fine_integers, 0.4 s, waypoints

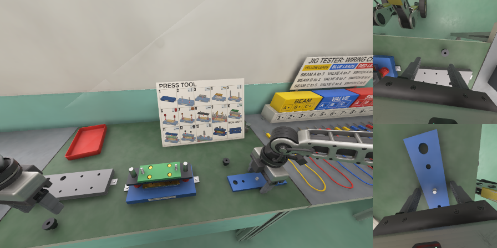R 342 -299 15, 0 0 -100, -100 -3 0, 74. L 280 336 117, -4 0 -100, 15 99 -1, 68. Base. Camera 125 -9 477, 78 -8 -62, -10 -99 0
34197,-29856,1500,-22587,21813,1,7400,27989,33573,11664,-2292,-30928,104,6758,0,0,0

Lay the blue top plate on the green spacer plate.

34208,-29867,1497,-22592,21819,-8,7400,27088,37065,8229,207,-31412,39,6758,-20,-4,4
